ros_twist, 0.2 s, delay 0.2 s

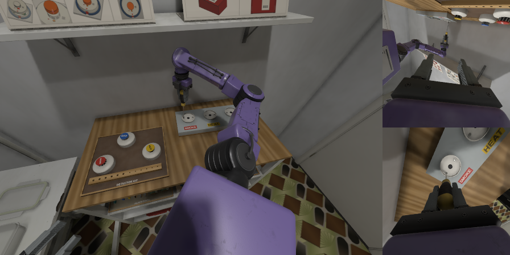R 405 -581 211, 0 0 -100, -98 18 0, 30. L 396 81 194, 0 -100 -6, 100 0 -1, 60. Base. Head -62 49. Camera 86 -69 648, 30 -58 -76, -89 -46 0

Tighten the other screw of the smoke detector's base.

right_twist: {linear: {x: -0.004, y: 0.006, z: -0.001}, angular: {x: 0.03, y: 0.01, z: -1.91}}
right_gripper: {position: 0.020}
left_twist: {linear: {x: 0.000, y: 0.000, z: 0.000}, angular: {x: 0.00, y: 0.00, z: 0.00}}
left_gripper: {position: 0.060}
cmd_vel: {linear: {x: 0.000, y: 0.000}, angular: {z: 0.00}}
head: {pan: 0.00, tilt: 0.00}
